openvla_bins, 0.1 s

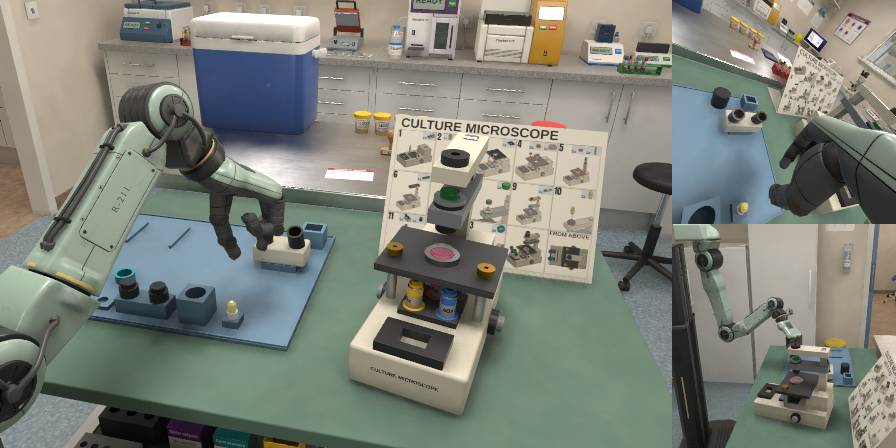R -137 33 834, -2 90 44, 82 -24 52, 15, tips 20 32 148, 21 80 150, 8 53 90, -13 48 80. Camera 561, 3 -89 -45

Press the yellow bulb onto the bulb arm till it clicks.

120 141 131 130 125 127 37 128 128 128 128 128 128 128 128 128 128 128 128
